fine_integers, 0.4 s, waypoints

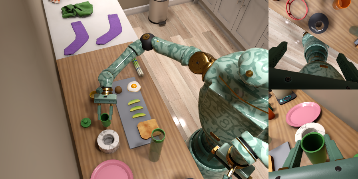R 522 -425 134, 58 64 -51, 73 -68 -2, 46. L 391 132 365, 0 0 -100, 0 -100 0, 110. Base. Camera 799 119 1196, -39 -44 -81, -76 65 1
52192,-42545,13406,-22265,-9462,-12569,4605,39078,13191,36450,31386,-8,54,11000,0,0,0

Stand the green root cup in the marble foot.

52830,-40446,14706,-19536,-11046,-12823,4032,39100,13152,36470,31416,0,-8,11000,14,56,0
